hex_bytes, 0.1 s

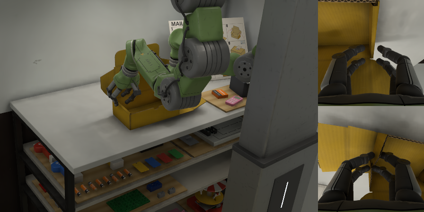R 113 767 1582, -2 100 1, -71 -1 -71, 3, tips 18 2 141, 18 21 145, -18 9 141, -18 -10 142. L -94 734 1484, -23 91 35, -84 0 -54, 28, tips 18 22 147, 18 -22 146, -18 -22 146, -18 22 147. Base. Camera 826, 3 45 89, 100 -8 0

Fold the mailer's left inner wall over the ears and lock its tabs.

81F7F67447847F0849CBA7FE78B81980082980780084D8198007BA81981D7B27C78128DA7F9C75800800800800800800800800800800800800800800800
